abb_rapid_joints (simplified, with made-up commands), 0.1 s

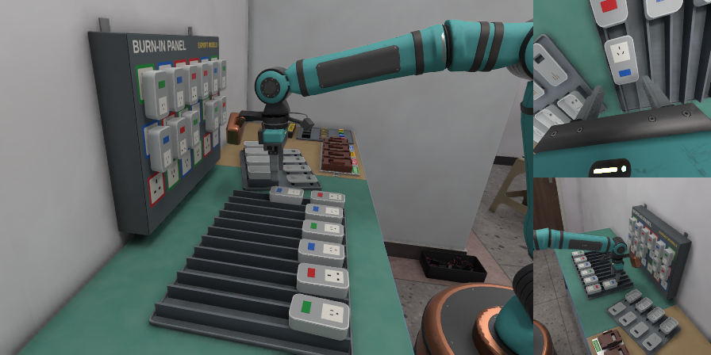R joints 30 14 92 -1 78 -4, 681 -359 110, -7 3 -100, 43 90 0, 68. Camera 927 427 437, -24 -89 -39, -97 25 4
MoveAbsJ [29.9,14.4,91.6,-0.5,78.4,-4.4], v10, fine, tool0;
g_MoveTo 67.7;

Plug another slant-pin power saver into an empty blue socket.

MoveAbsJ [29.5,15.8,91.8,-0.4,81.7,-4.0], v150, fine, tool0;
